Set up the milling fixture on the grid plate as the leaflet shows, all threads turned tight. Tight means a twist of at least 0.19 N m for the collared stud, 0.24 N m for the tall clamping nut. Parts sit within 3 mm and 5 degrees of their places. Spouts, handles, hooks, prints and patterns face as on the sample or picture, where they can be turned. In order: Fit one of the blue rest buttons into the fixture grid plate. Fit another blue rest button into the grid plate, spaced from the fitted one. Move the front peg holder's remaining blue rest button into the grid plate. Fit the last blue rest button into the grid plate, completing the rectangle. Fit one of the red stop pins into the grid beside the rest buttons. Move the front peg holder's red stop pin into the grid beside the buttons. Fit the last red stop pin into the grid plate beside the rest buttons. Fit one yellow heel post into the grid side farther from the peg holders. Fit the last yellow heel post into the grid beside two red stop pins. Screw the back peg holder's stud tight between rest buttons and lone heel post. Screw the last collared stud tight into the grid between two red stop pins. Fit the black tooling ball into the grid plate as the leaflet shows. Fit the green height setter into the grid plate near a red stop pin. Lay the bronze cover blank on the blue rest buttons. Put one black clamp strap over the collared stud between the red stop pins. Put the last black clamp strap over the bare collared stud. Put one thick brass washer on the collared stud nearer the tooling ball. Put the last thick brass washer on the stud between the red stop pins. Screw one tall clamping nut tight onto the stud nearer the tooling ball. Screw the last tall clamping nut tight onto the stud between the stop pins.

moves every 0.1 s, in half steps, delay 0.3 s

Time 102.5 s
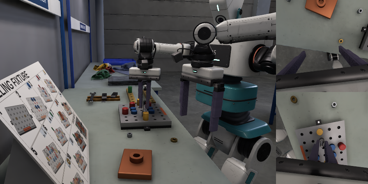C514 R508574479500600500402500519010e506510554 L547562410500600500457500590128e619486391

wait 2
R498500499500550500500
R498500499500600500500
R498500499500616500500
R498500499500618500500
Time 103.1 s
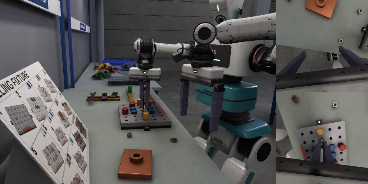C514 R508574479500600500403500524008e506510554 L547562410500600500457500590128e619486391

R497500501500618500500
R497500501500618500500
R497500501500618500500e501486503
R497500501500618500500
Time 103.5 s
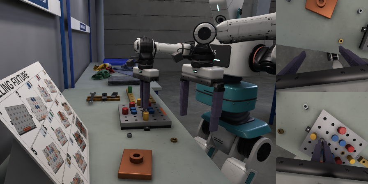C514 R508574479500600500455500589008e506509554 L547562410500600500457500590128e619486391

R497500501500618500500
R497500501500618500500
R497500501500618500500
R497500501500618500500
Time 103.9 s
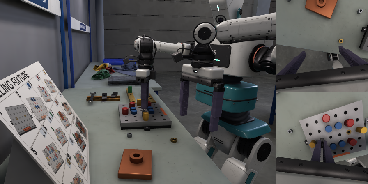C514 R508574479500600500541500591008e507507554 L547562410500600500457500590128e619486391

R497500501500618500500
R497500501500618500500
R497500501500618500500e503484499
R497500501500618500500
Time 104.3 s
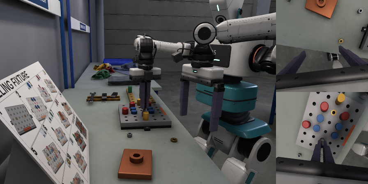C514 R508574479500600500597500525008e507506554 L547562410500600500457500590128e619486391

R499500502500618500500
R499500502500616500500
R499500502500616500500
R499500502500616500500
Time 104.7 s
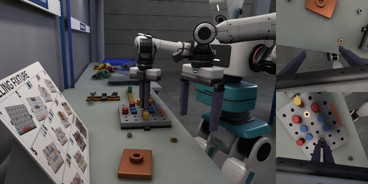C514 R508574479500600500580500440008e507504554 L547562410500600500457500590128e619486391

R499500502500616500500
R499500502500616500500
R500500500500616500500e505480498
R500500500500616500500
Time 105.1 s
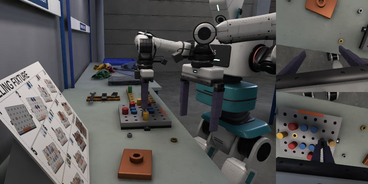C514 R508574479500600500504500400008e508502554 L547562410500600500457500590128e619486391

R500500500500616500500
R498500499500608500510
R498500499500566500500
R498500499500522500500
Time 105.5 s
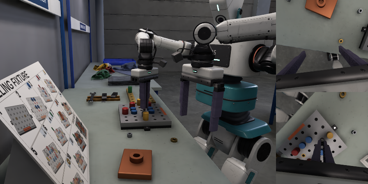C514 R508574479500600500425500434008e509498554 L547562410500600500457500590128e619486391

hold
hold
hold
R502500501500492500500
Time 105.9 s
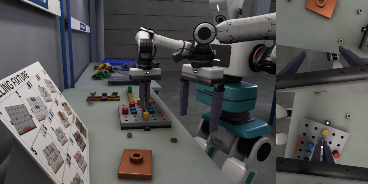C514 R508574479500600500405500470012e509496553 L547562410500600500457500590128e619486391

R502500501500450500500
R500500500500406500500
R500500500500388500500
R500500500500386500500
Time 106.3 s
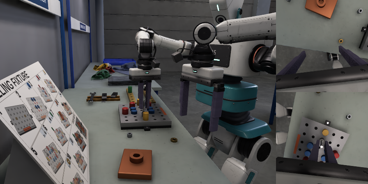C514 R508574479500600500407500462018e509497553 L547562410500600500457500590128e619486391

R500500500500384500500
R500500500500384500500
R500500500500384500500
R500500500500384500500
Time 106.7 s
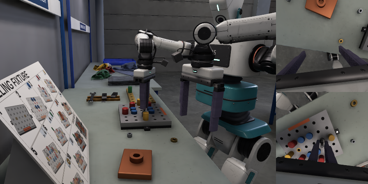C514 R508574479500600500467500406018e508500554 L547562410500600500457500590128e619486391

R498500499500386500500e499504502
R500500500500386500500
R500500500500384500500
R500500500500384500500
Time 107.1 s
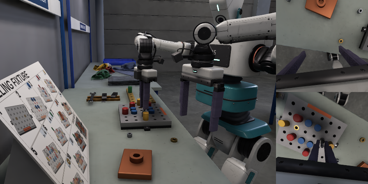C514 R508574479500600500553500415018e507503554 L547562410500600500457500590128e619486391

R500500500500384500500
R500500500500384500500
R500500500500384500500
R500500500500384500500
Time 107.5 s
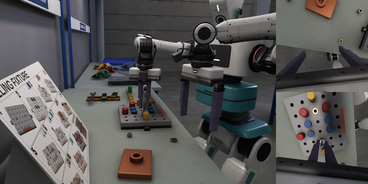C514 R508574479500600500599500487018e507505554 L547562410500600500457500590128e619486391

R500500500500384500500
R500500500501394498481
R502502501501434498500
hold
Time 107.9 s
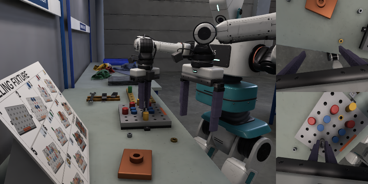C514 R508574479500600500572500569018e507507554 L547562410500600500457500590128e619486391

R500500500
R500500500500500500500
hold
hold
